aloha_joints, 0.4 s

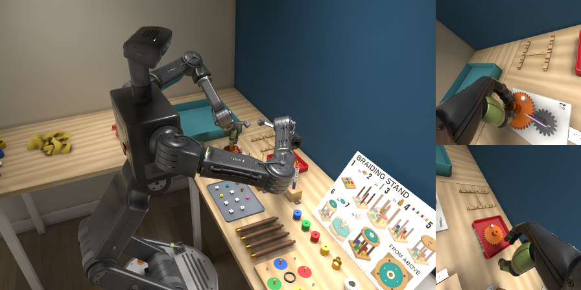R joints 75 33 -80 90 60 -58 30, 575 -77 137, 0 0 -100, 86 51 0, 40, tips 15 19 124, 23 74 126, 6 75 125, -10 40 66, -22 39 60. L joints 98 29 -128 112 -124 82 -41, 457 181 67, -1 -1 -100, -70 -72 1, 16, tips 14 -29 124, 24 -59 125, 6 -61 124, -10 -43 56, -22 -41 51. Torso joints 421. Base. Camera -183 -1013 983, 35 75 -57, 90 -43 -1
[1.716, 0.498, -2.227, 1.963, -2.165, 1.435, -0.710, 0.17, 0.014, -0.029, 0.124, 0.024, -0.059, 0.125, 0.006, -0.061, 0.124, -0.010, -0.043, 0.056, -0.022, -0.041, 0.051, 1.304, 0.572, -1.394, 1.565, 1.044, -1.015, 0.517, 0.42, 0.015, 0.019, 0.124, 0.023, 0.074, 0.126, 0.006, 0.075, 0.125, -0.010, 0.040, 0.066, -0.022, 0.039, 0.060, 0.421, 0.000, 0.000, 0.000]

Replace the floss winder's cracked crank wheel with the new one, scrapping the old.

[1.747, 0.812, -2.295, 2.078, -2.555, 0.858, -1.519, 0.01, 0.016, -0.045, 0.120, 0.022, -0.051, 0.122, 0.006, -0.054, 0.122, -0.011, -0.043, 0.055, -0.021, -0.041, 0.051, 1.316, 0.574, -1.412, 1.564, 1.051, -1.005, 0.522, 0.42, 0.015, 0.019, 0.124, 0.023, 0.074, 0.126, 0.006, 0.075, 0.125, -0.010, 0.040, 0.066, -0.022, 0.039, 0.060, 0.421, 0.000, 0.000, 0.000]
